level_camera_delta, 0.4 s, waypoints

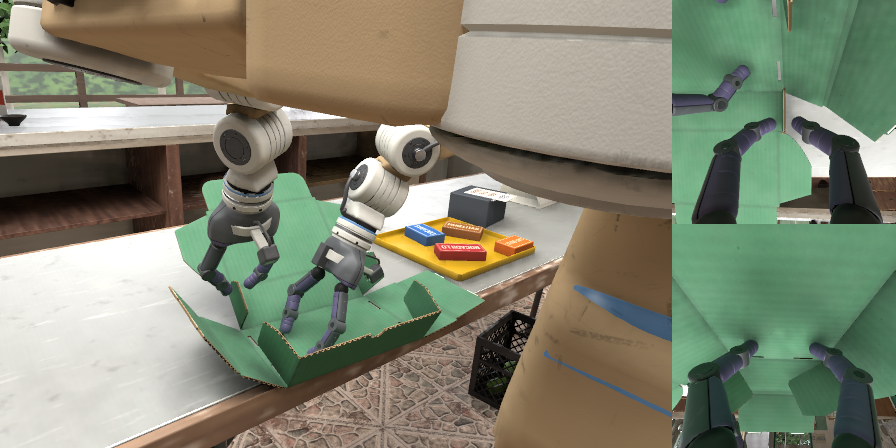R -35 365 575, -43 86 -29, 55 -1 -83, 60, tips 0 -38 146, 0 38 146. L -126 299 601, -16 93 33, -84 5 -54, 17, tips 0 17 146, 0 -17 146. Base. Camera 1183, 1 32 95, 100 -4 0

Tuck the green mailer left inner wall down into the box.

R502512499502501499507t500499501i500505502 L497515505500500500488t500494500i500506500 B500500500
